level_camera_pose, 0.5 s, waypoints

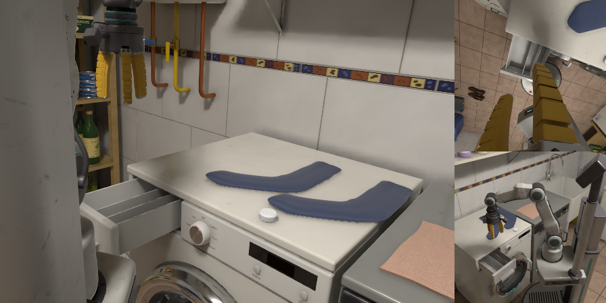R -209 149 765, 0 100 0, 99 0 -12, 67. Camera 1206, 2 31 95, 100 -6 0
R448537441500600500599500488067

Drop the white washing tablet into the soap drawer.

R493552426500600500587500451066
